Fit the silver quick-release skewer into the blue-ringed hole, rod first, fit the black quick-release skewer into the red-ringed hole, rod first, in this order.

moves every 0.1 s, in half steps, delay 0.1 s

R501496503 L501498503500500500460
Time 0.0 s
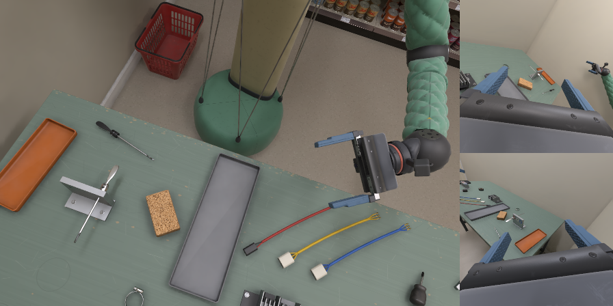C565 R375622404526523406415460466110e415664555 L560637306403509476474466591110e674671423

L493502501501498498460
L480506502502496494460
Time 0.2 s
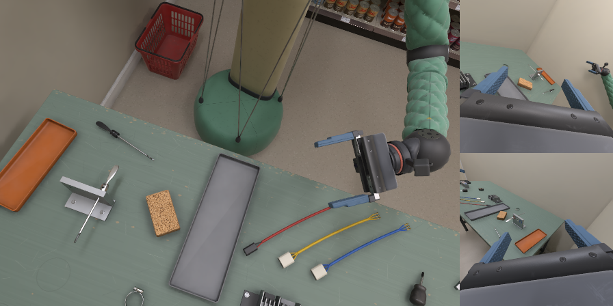C565 R375622404526523406415460466110e415664555 L560637306403509476474466591110e674671423

R502498501 L455516505504492491460
L431526506506488485460
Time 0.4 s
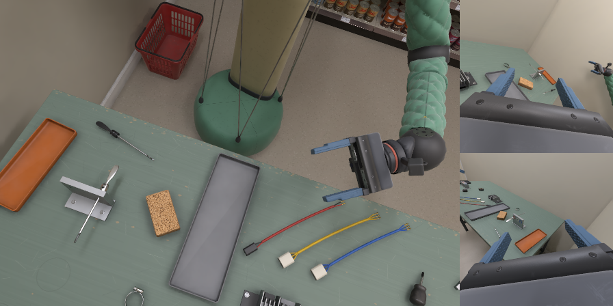C565 R375622404526523406415460466110e415664555 L557638306404512474472466590074e674670422

L415532508510484480500e482496458
L407536510511484479500e462508456
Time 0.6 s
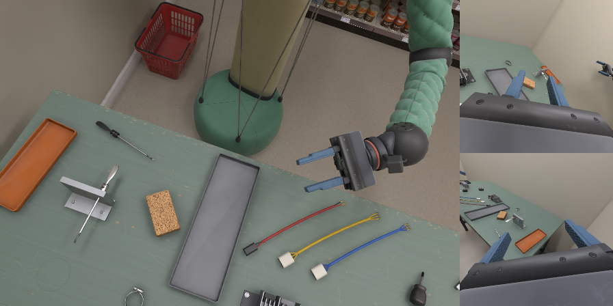C565 R375622404526523406415460466110e415664555 L546642307407521469463465586044e673669417

L403536510509484478500e436524461
L404536508509482478500
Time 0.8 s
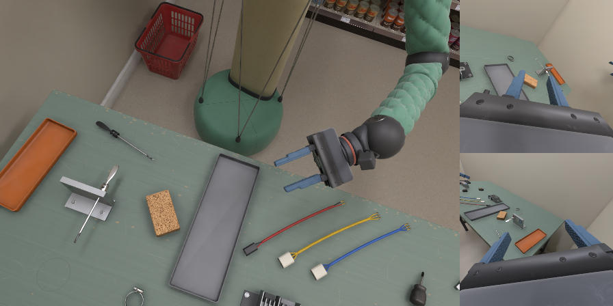C565 R375622404526523406415460466110e415664555 L538646307410527466458465584044e671670415

L404536508511482479500
L405538511511482479500
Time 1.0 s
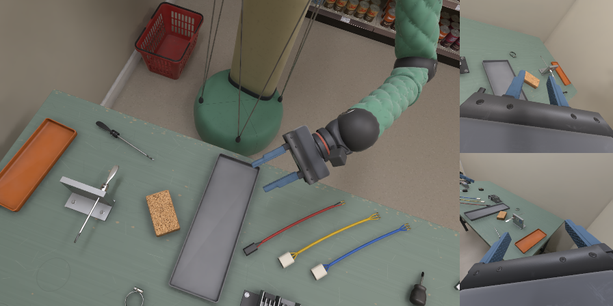C565 R375623404526523406415460466110e415664555 L525651308416537460448466578044e657676411

L407536512509482478500
L407536510509482478500
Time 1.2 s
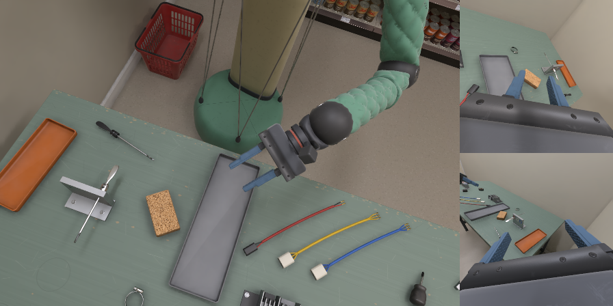C565 R374623404526523406415460466110e415664555 L517654309420543457442467575044e651678410

L407536510512482477500
L408538508512484477500
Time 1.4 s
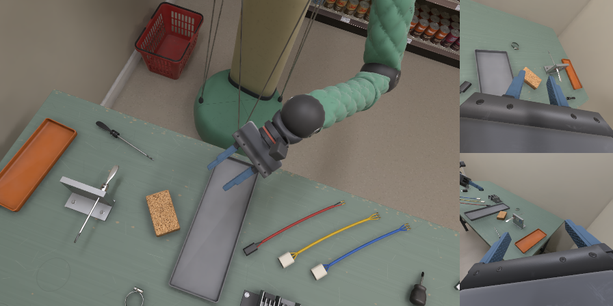C565 R374623404526523406415460466110e415664555 L507658310427551454435470570044e639682409

L407536510509484478500
L407536510509482478500e381506480
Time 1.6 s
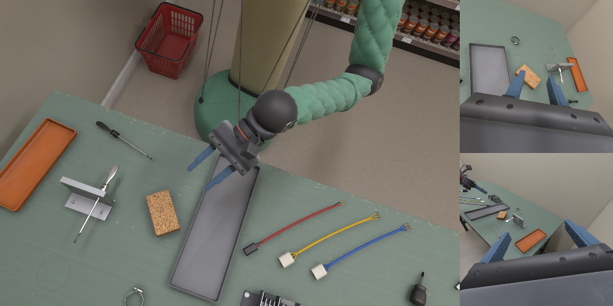C565 R374623404526523406415460466110e415664555 L497662311434558452429473565044e626684408

L416530511510484480500e439472428
L432522509509488484500e505432370
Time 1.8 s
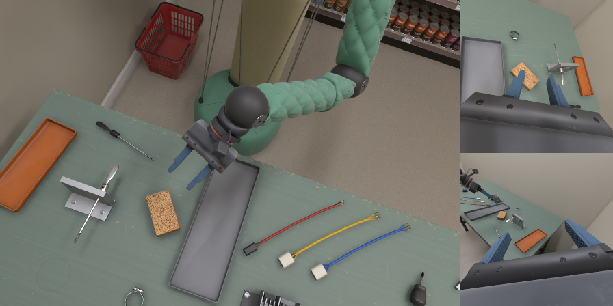C565 R374623404526523406415460466110e415664555 L487666312442565450423476559044e614685406

L453520505505490487500e528414356
L455522505505490487500e504416372
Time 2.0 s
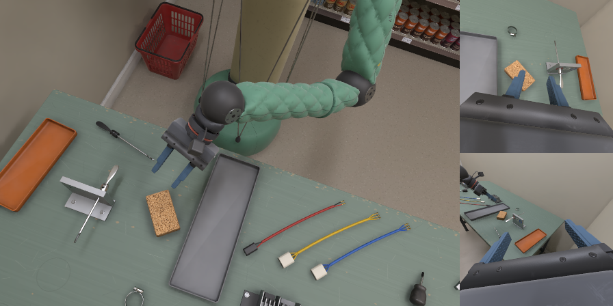C565 R374623404526523406415460466110e415664555 L480669313448569450419479555044e614679394

L441526508509488484500e464420388
L422530511509486482500e423428404
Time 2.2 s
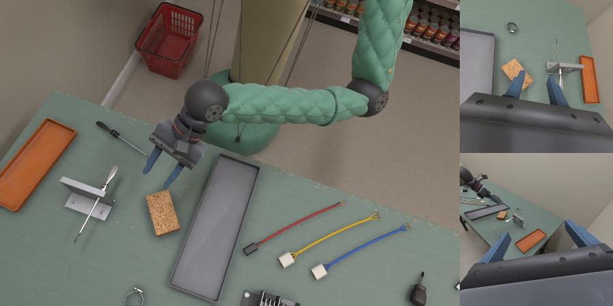C565 R375622404526523406415460466110e415664556 L474672313454572449416482551044e616671381

L410532513510484480500e393442428
L408534514511484479500e375454451
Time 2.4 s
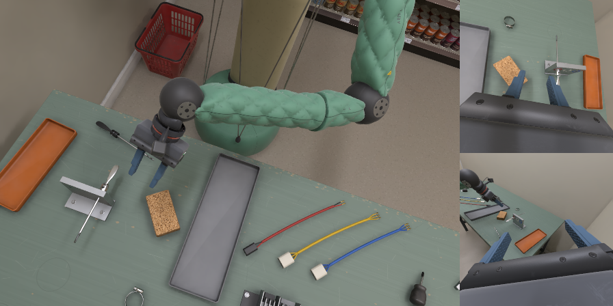C565 R375622404526523406415460466110e415664556 L465676314462577449412487546044e609663371

L412530514513486479500e377444452
L419528513512486481500e384428446
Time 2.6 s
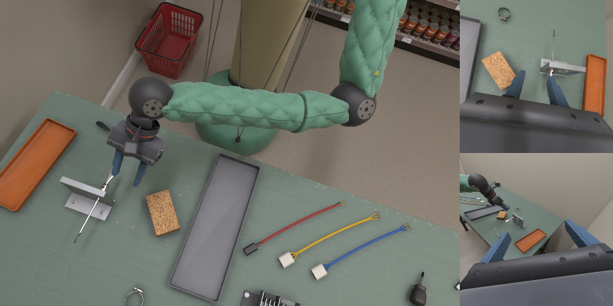C565 R374623404526523406415460466110e415664556 L455680315471582450409492540044e597658365

L441520508508488486500e407430453
L460512508505492489500e429444467
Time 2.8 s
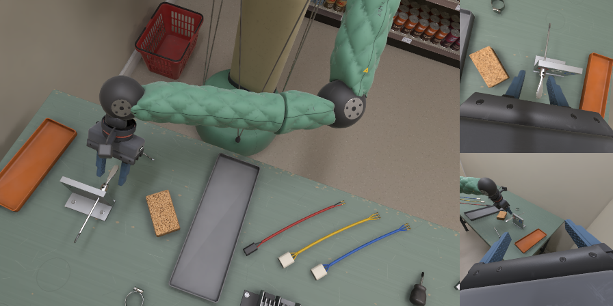C565 R374623404526523406415460466110e415664556 L447683316479585452406497535044e586651360

L483504504e459470483
Le476488497
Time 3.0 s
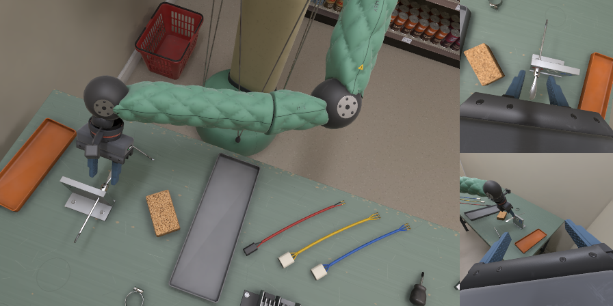C565 R374623404526523406415460466110e415664556 L443684317484586452405500532044e579645356

L503498503502500501500
hold
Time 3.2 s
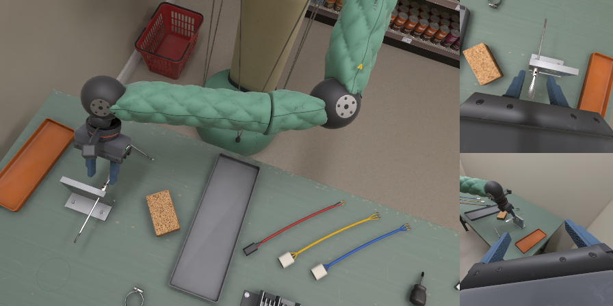C565 R375622404526523406415460466110e415664556 L443684317484586452405500532044e578644355

L502498501
hold
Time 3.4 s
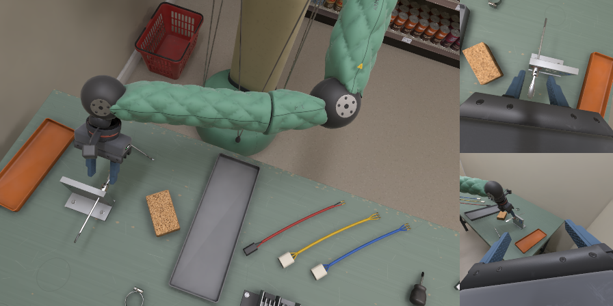C565 R375622404526523406415460466110e416664556 L443684317484587453405500532044e578644355

L503494499
hold
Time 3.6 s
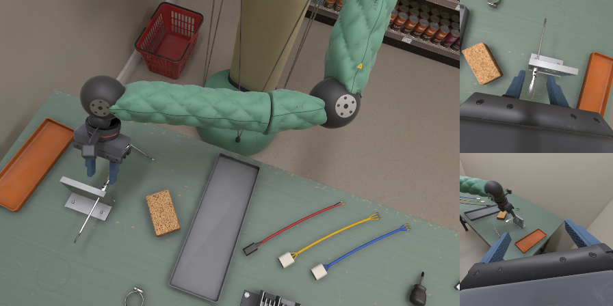C565 R374623404526523406415460466110e416664556 L443684317484587453405500532044e578644355

hold
L504496502
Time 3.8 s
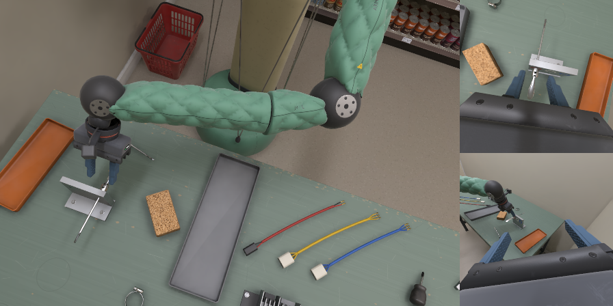C565 R374623404526523406415460466110e415664556 L443684317484587453405500532044e578644355

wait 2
L501512498e489486491
R504496502 L500528494e488474482
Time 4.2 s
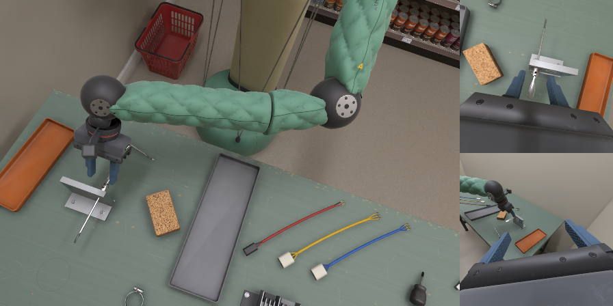C565 R374622404526523406415460466110e416664556 L443684317484587453405500532044e578644355

L502540490e489470480
L502546490e485472483
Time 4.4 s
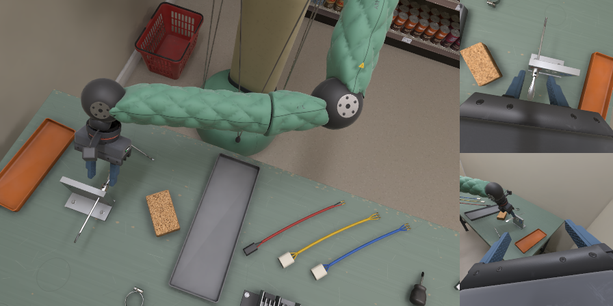C565 R374623404526523406415460466110e415664556 L442687316484586452405500532044e578641353

L501536492e484476487
L502522494e484482491
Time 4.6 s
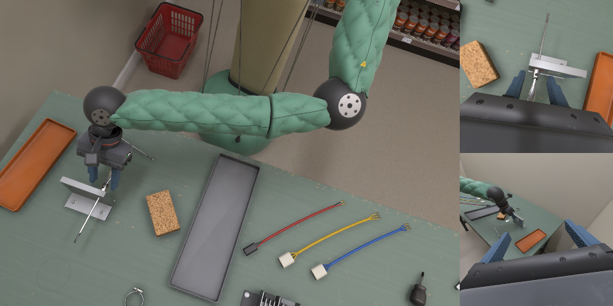C565 R374622404526523406415460466110e415664556 L442692315484586452405500532044e578638351

L503506499
hold
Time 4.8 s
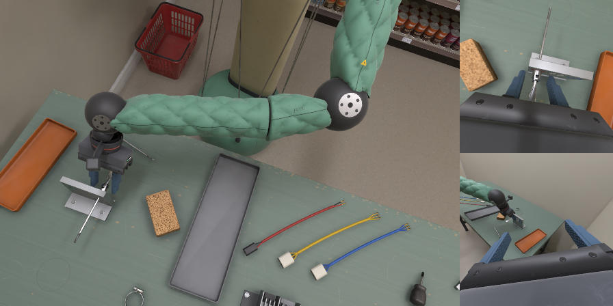C565 R374622404526523406415460466110e415664556 L442695314484586452405500532044e577636350

hold
L502498501500500500460
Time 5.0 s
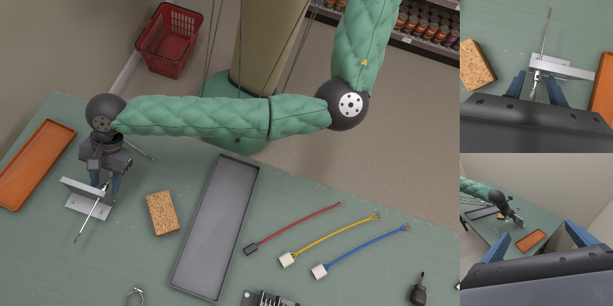C565 R375622404526523406415460466110e415664556 L442695314484586452405500532044e577636349

L502498501500500500460
L502498501500500500460
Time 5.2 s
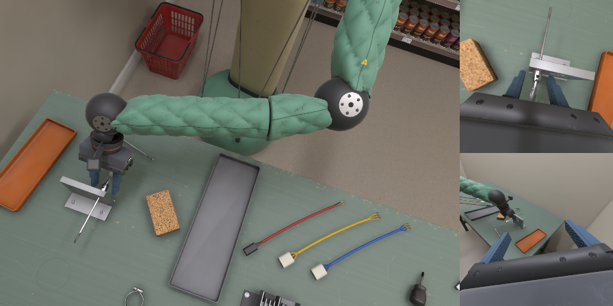C565 R375622404526523406415460466110e415664556 L442695314484586452405500532040e577636349

L504496502
hold
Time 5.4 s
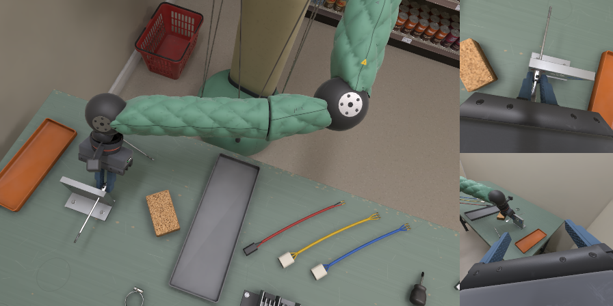C565 R374622404526523406415460466110e415664556 L442696314484587453405500532016e577636350

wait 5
L504496502
hold
hold
L507496514
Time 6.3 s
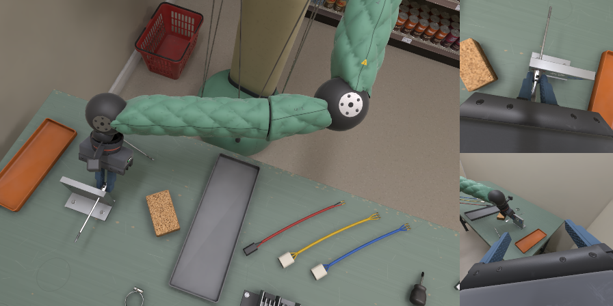C565 R374622404526523406415460466110e415664556 L442695314484587453405500532016e577636349

L512496529
L519496544
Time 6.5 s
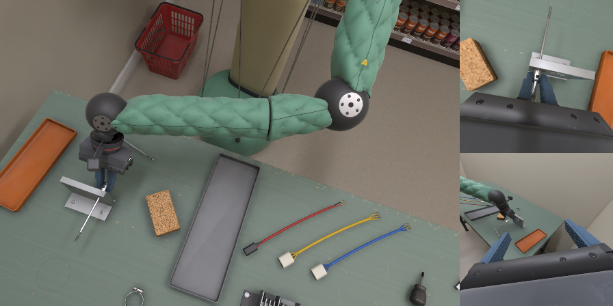C565 R374622404526523406415460466110e415664556 L443695315484587453405500532016e578636350

L521496554
L524496564
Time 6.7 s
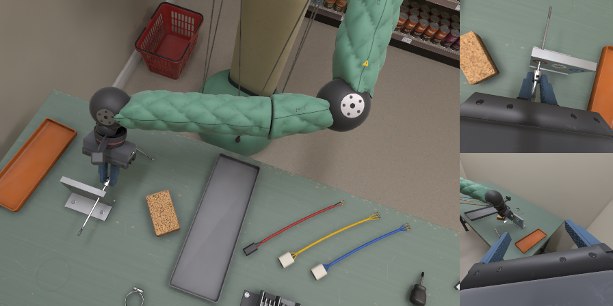C565 R374622404526523406415460466110e415664556 L444695320484587453405500532016e580638350

L526496569e508498497
L527496571e506480485
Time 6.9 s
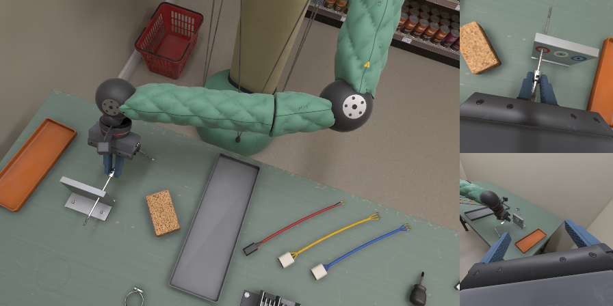C565 R374622404526523406415460466110e415664556 L446695326484586452405500532016e582639351

L527496571e506488491
L525496571
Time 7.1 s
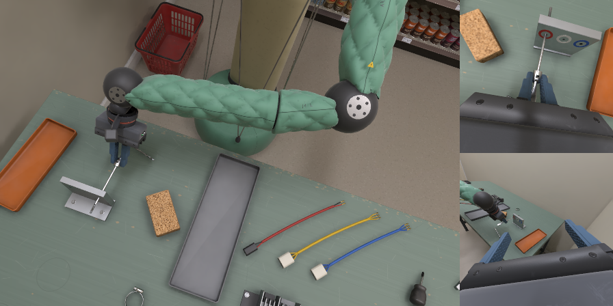C565 R375622404526523406415460466110e415664556 L450695335484586452405500533016e585637349

L523498572
L506498565
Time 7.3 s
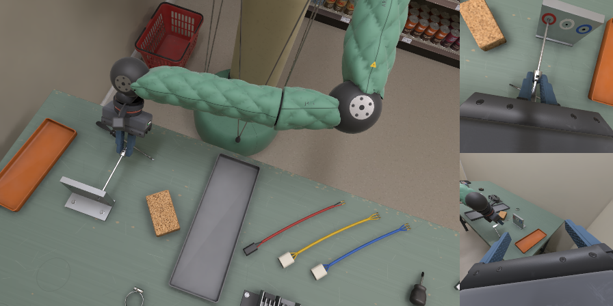C565 R375622404526523406415460466110e415664556 L451695341484586452405500532016e586638349

L487498559e464494503
L464496541e441472491
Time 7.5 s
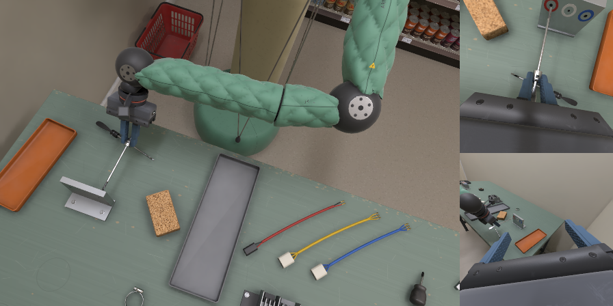C565 R375622404526523406415460466110e415664556 L452695348484586452405500532016e585640351

L448496526e432476498
L446498517
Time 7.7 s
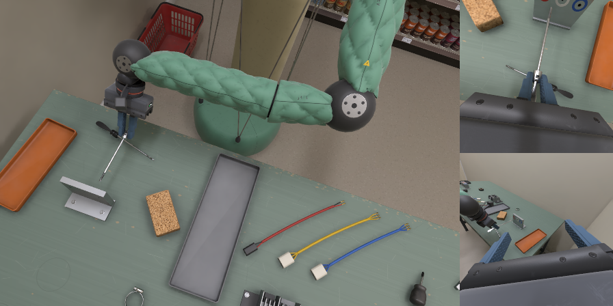C565 R375622404526523406415460466110e415664556 L449695353484586452405500532016e580637350

L452496513
L464494509e452492506
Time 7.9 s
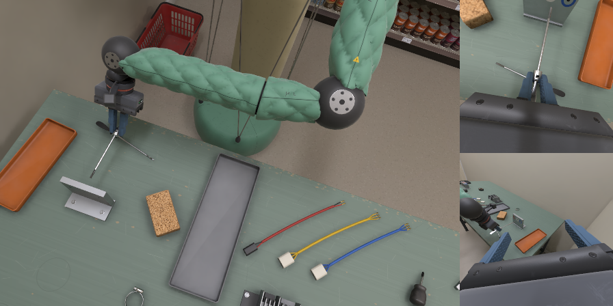C565 R374623404526523406415460466110e415664556 L443696354484587453405500532016e574636350

L475494503e460480499
L487494499e471476492
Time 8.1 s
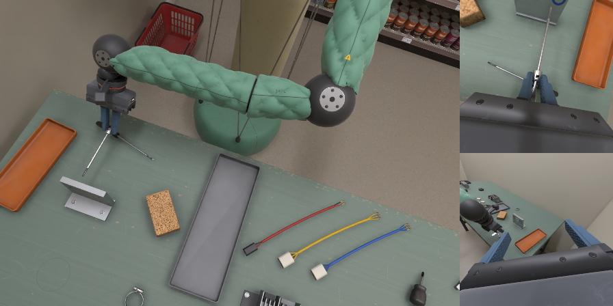C565 R374623404526523406415460466110e415664556 L438696355484587453405500532016e570636351

L497496497e480478492
L500496496e487486495
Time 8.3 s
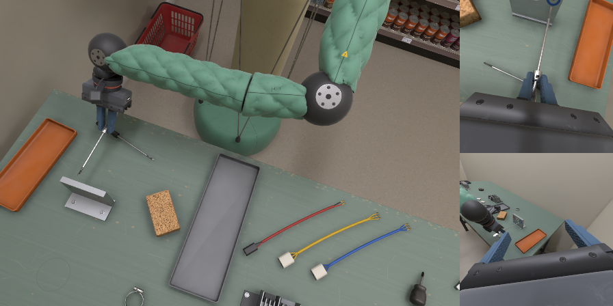C565 R375622404526523406415460466110e415664556 L436695355484586452405500532016e567633350

L502496496
hold
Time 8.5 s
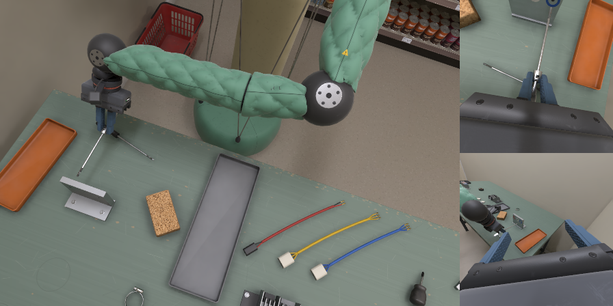C565 R375622404526523406415460466110e415664556 L436695354484587452405500532016e567631349

hold
hold
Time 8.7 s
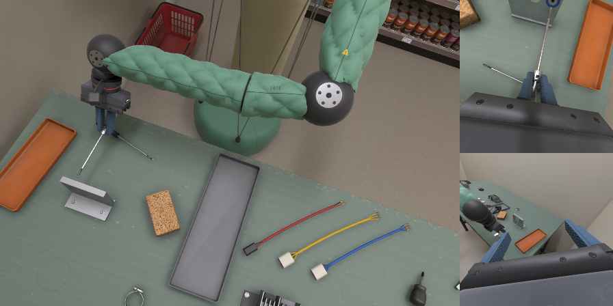C565 R374622404526523406415460466110e415664556 L436695354484587453405500532016e567631349

L500496496
L498496488
L497496486
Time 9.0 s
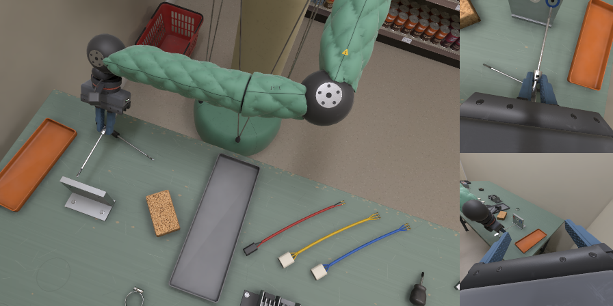C565 R375622404526523406415460466110e415664556 L436695354484587453405500532016e566631349

L498496488
L499496491
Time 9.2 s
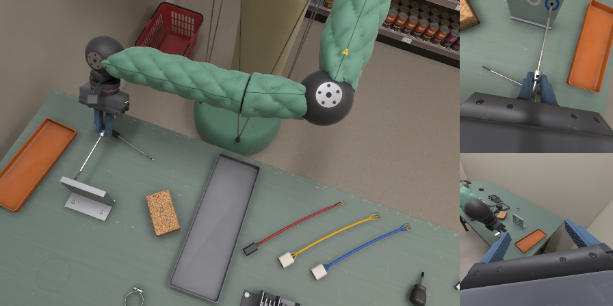C565 R374622404526523406415460466110e415664556 L435695352484587453405500532016e566631349

L500496494
L500496494
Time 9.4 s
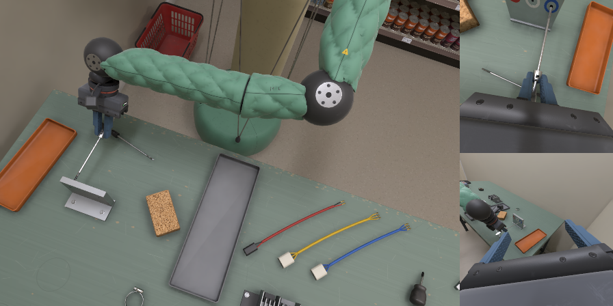C565 R374622404526523406415460466110e415664556 L435695351484587453405500532016e566630349

L500496496
hold
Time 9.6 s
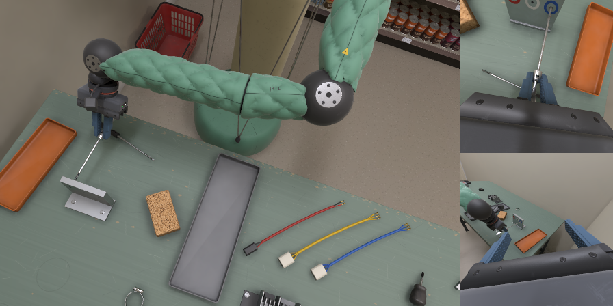C565 R375622404526523406415460466110e415664556 L435695350484587453405500532016e566630349

hold
hold
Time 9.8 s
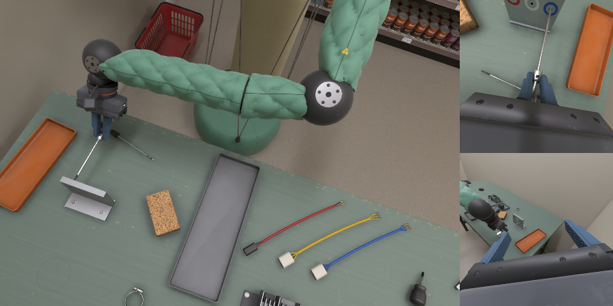C565 R375622404526523406415460466110e415664556 L434695350484587453405500532016e566630349

L499498491
L495498476
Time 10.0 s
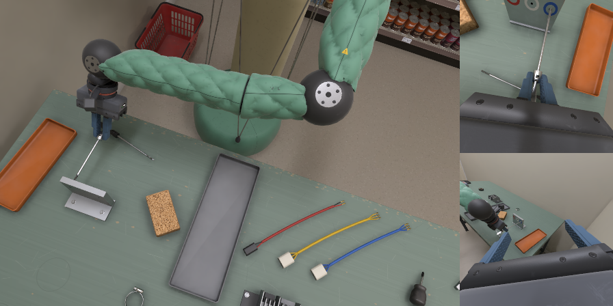C565 R374622404526523406415460466110e415664556 L434695350484587453405500532016e566630349

L489498459
L482498443
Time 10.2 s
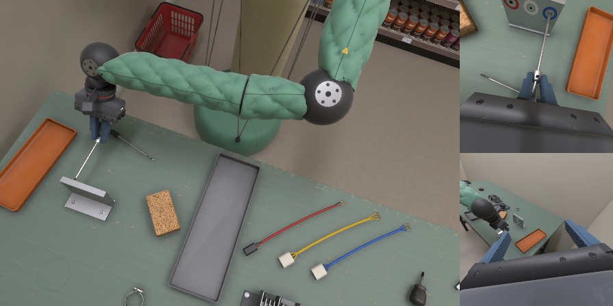C565 R375622404526523406415460466110e415664556 L433695347484587453405500532016e565630349

L478498431499500502500
L476496426
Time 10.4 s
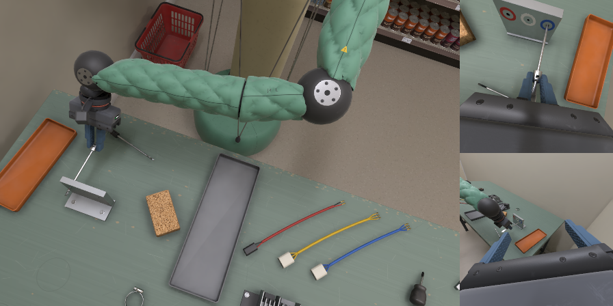C565 R375622404526523406415460466110e415664556 L431695340484587453405500532016e564629348

L477496424
L478496426
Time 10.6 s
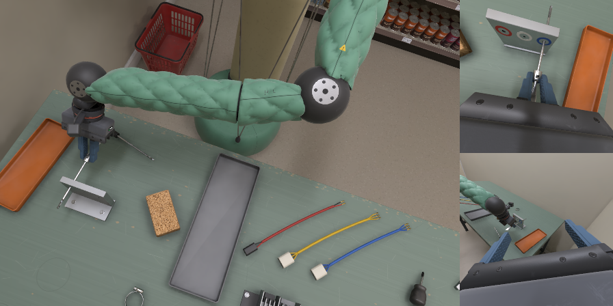C565 R374623404526523406415460466110e415664556 L428696332484586452405500532016e562627348

L486496445
L491496464
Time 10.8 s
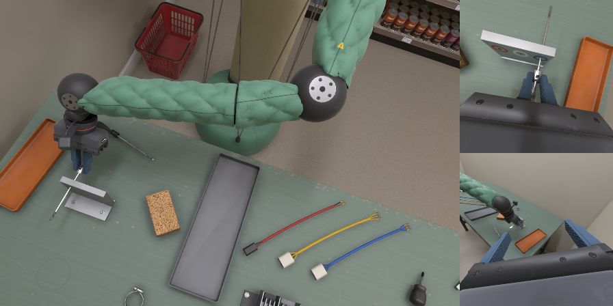C565 R375622404526523406415460466110e415664556 L425696324484587452405500532016e560626348

L495496481
L497496486
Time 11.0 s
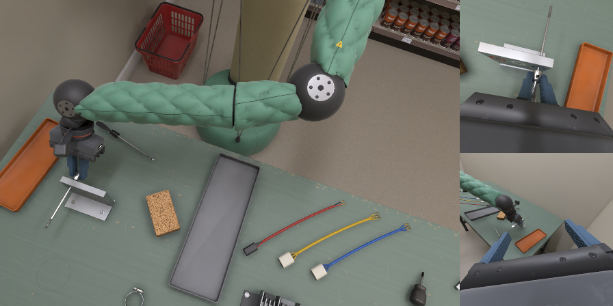C565 R374623404526523406415460466110e415664556 L424696321484586452405500532016e559625348

hold
L502496496
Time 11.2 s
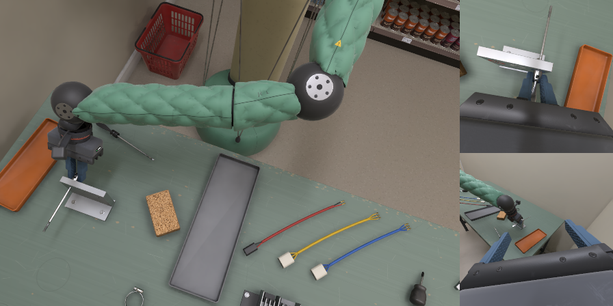C565 R375622404526523406415460466110e415664556 L424696320484587453405500532016e558624348

hold
hold
L502496496497500501528
